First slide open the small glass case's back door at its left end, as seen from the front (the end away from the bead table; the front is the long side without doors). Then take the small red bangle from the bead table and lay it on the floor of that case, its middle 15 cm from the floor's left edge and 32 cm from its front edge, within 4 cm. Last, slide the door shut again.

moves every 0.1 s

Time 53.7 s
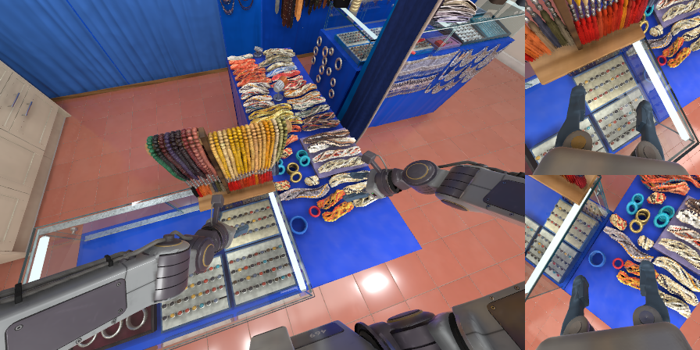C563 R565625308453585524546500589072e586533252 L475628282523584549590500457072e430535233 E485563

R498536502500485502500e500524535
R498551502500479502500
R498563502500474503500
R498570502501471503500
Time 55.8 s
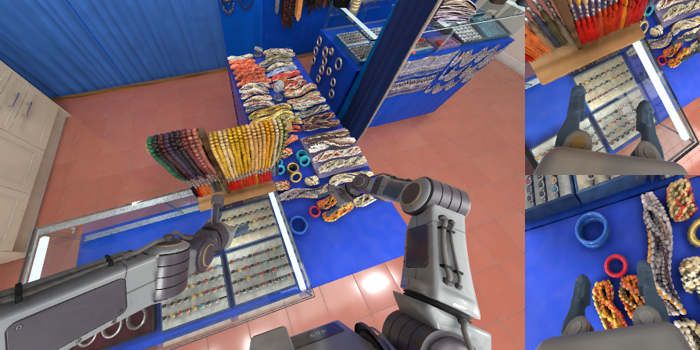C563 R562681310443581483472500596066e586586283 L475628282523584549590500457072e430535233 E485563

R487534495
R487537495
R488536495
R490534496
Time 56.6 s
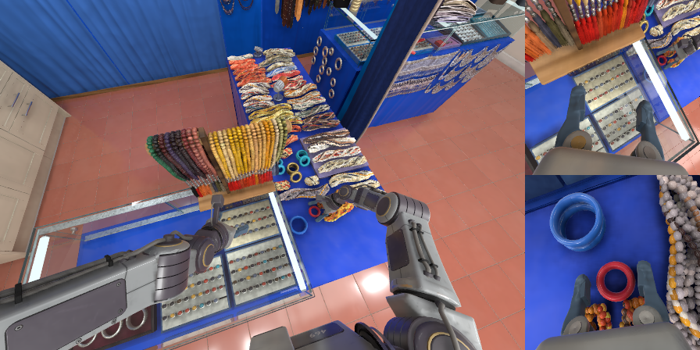C563 R556699307443581483472500596066e582604281 L475628282523584549590500457072e430535233 E485563

hold
hold
R500501501500500500500
R500501501500500500477
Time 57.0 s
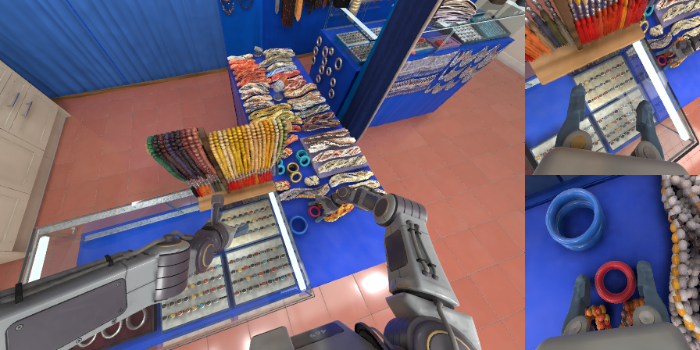C563 R556700307444581483472500596066e581605281 L475628282523584549590500457072e430535233 E485563

hold
hold
hold
hold
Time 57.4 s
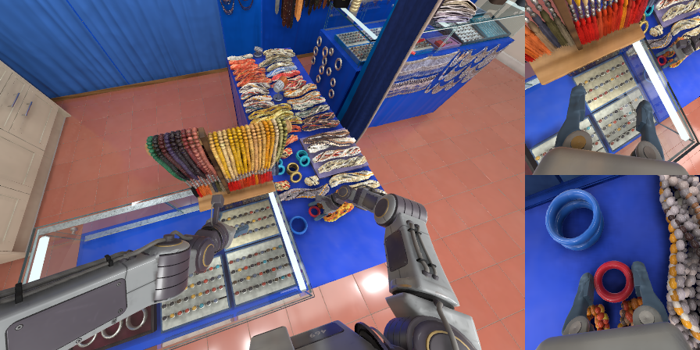C563 R556700308444581483472500596052e582605281 L475628282524584549590500457072e430535233 E485563

hold
hold
hold
hold
R499500498
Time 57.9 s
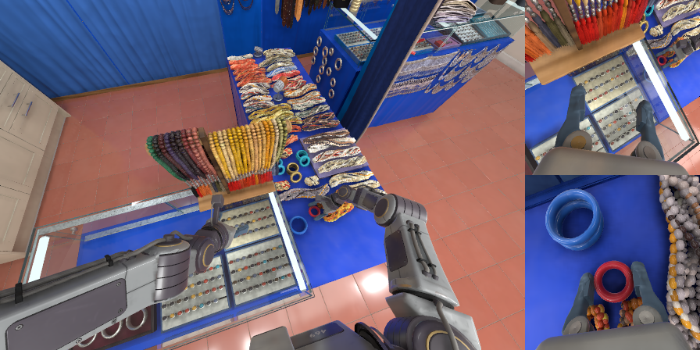C563 R556700308444581483472500596051e582605281 L475628282524584549590500457072e430535233 E485563

R500496498
R501486499
R503475501
R506462503
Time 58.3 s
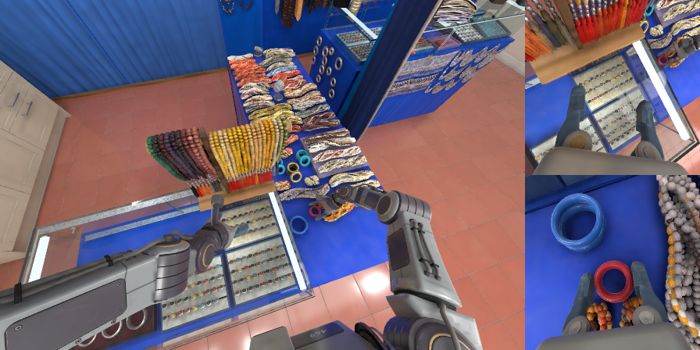C563 R556697308444581484472500596051e582601282 L475627282523584549590500457072e430535233 E485563

R507456502
R507459502
R506467501
R503479500
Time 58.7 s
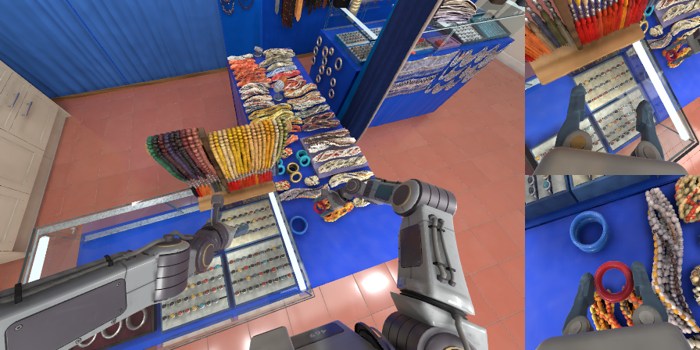C563 R558684308444581484472500596051e584588283 L475628282524584549590500457072e430535233 E485563

hold
hold
hold
hold
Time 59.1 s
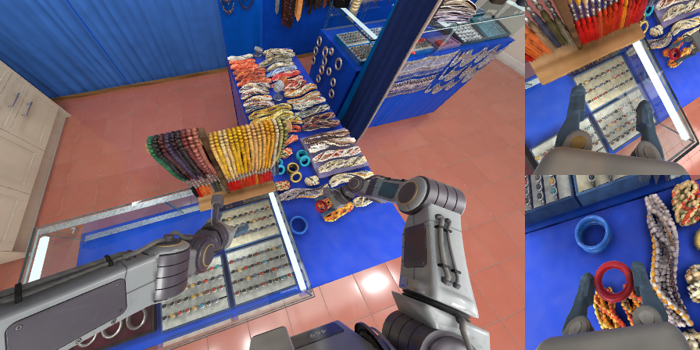C563 R559682308444581483472500596051e584585283 L475628282523584549590500457072e430535233 E485563

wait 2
R497501500500503500500
R492503500500507500500
R485504500500512500500e506497499
R478504501500516500500e511496496
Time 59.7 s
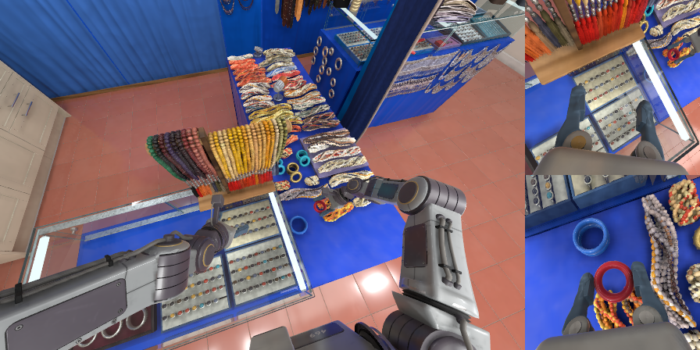C563 R557682308443581486477500597051e584585283 L475628282523584549590500457072e430535233 E485563

R471502501500520499500e517495493
R466497502500523499500e522495489
R464490503500524499500e525497487
R465481505500523499500e528500484
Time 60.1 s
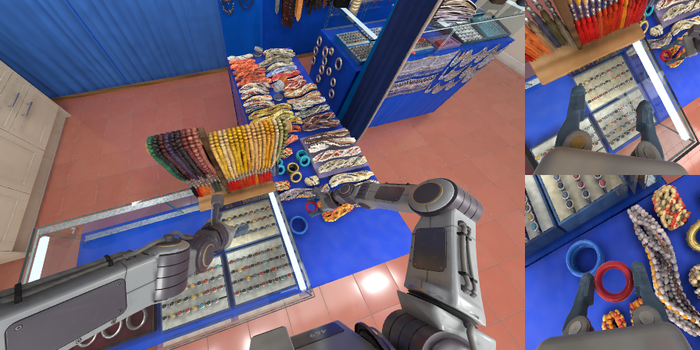C563 R547682309442581500501500600051e590584280 L475627282523584549590500457072e430535233 E485563

R469472507500521499500e531501481
R474464509500519499500e531504478 Le499500500
R482456510500517499500e530506477
R491449510500515499500e529506476
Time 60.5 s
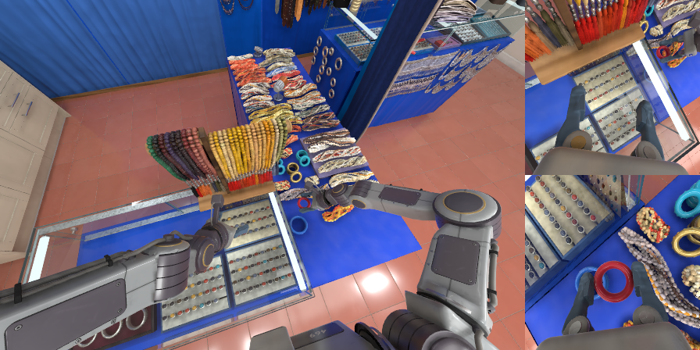C563 R538673311444582513523501597051e600585274 L475627282524584549590500457072e430535233 E485563

R500444511500513499500e527505475 Le500499500
R510441510500512499500e525503475
R520441508500511499500e523502473
R528442505500510499500e522500472
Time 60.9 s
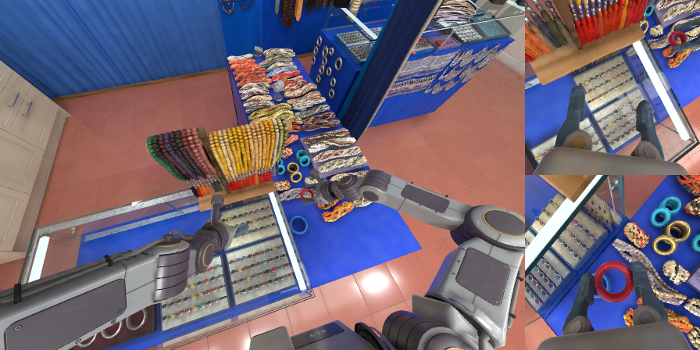C563 R539655314447582521536500593051e608586266 L475627282524584549590500457072e430535233 E485563

R535445502500509499500e521499472
R538450500499508499500e518497473
R539456498499508499500e516496475
R536463497499507500500e513495476
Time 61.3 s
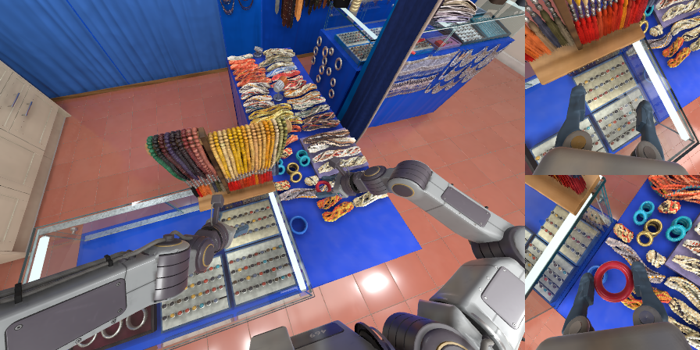C563 R550639314450583526545499589051e615585257 L475628282524584549590500457072e430535233 E485563

R531470496499506500500e511495480
R524479496499505500500e508496485
R514487497e504498491
R507494499e502499496
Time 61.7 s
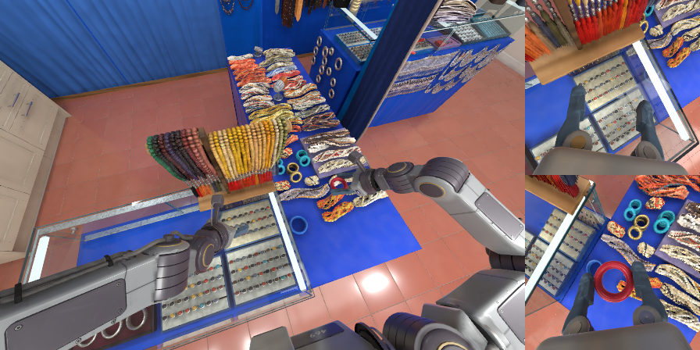C563 R559631313452583528550500586051e618584251 L475628282524584549590500457072e430535233 E485563

Re501500500
hold
hold
hold
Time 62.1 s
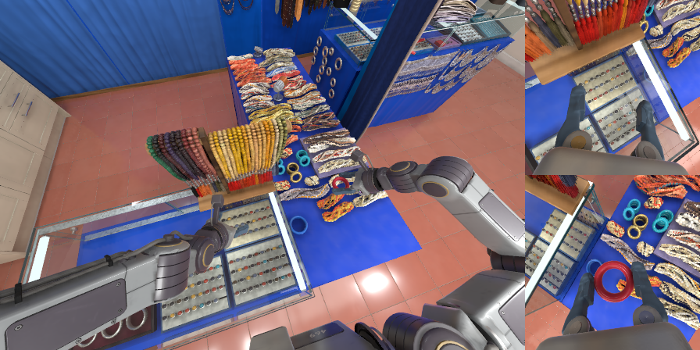C563 R560630313452583528551500586051e618584251 L475628282523584549590500457072e430535233 E485563

hold
B499501499
B498504494
B495509488
B492515481
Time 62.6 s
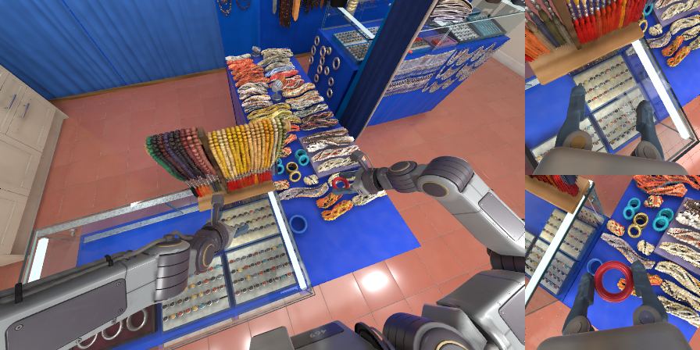C563 R560630313452583528551500586051e618584251 L475628282524584549590500457072e430535233 E485563

B489520473
B487525466
B484529460
B482534454
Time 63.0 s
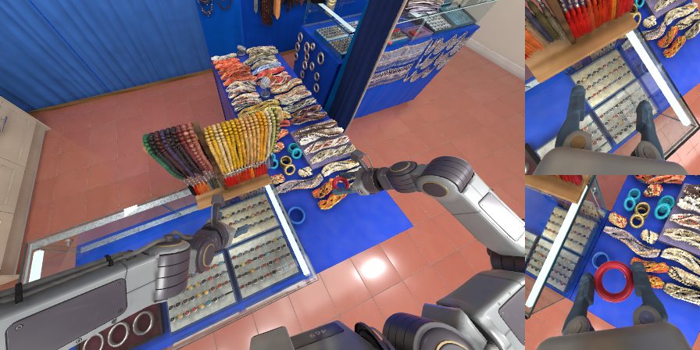C563 R560630313452583528551500586051e618584251 L475628282523584549590500457072e430535233 E485563

B480539448
B478543443
B476547438
B475550433
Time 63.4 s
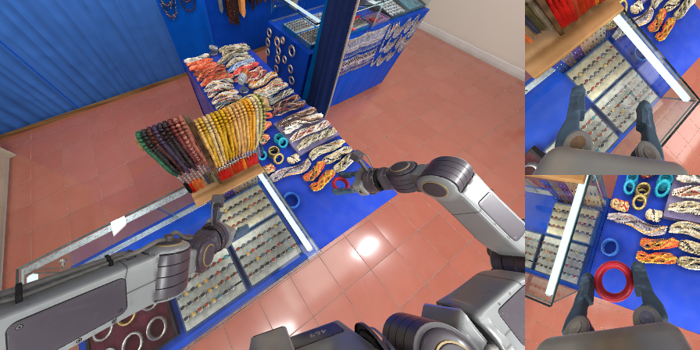C563 R560630313452583528551500586051e618584251 L475628282523584549590500457072e430535233 E485563

B474554429
B472556425
B471559422
B470561419
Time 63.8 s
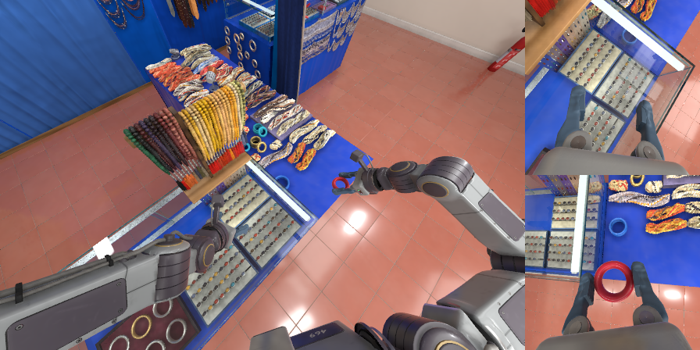C563 R560630313452583528551500586051e618584251 L475628282523584549590500457072e430535233 E485563

B470563417
B470564415
B469565415
B469565414
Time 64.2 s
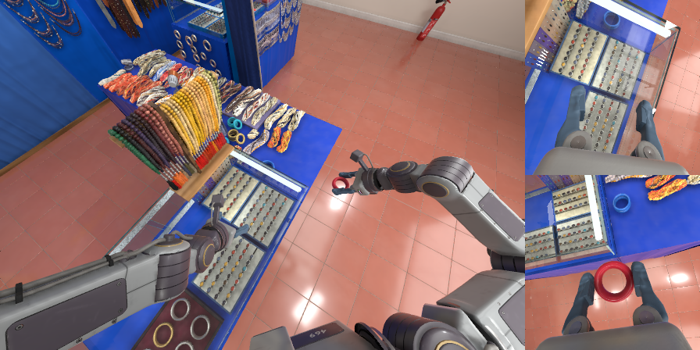C563 R560630313452583528551500586051e618584250 L475628282523584549590500457072e430535233 E485563

B469565414
B469564415
B470563417
B470561419
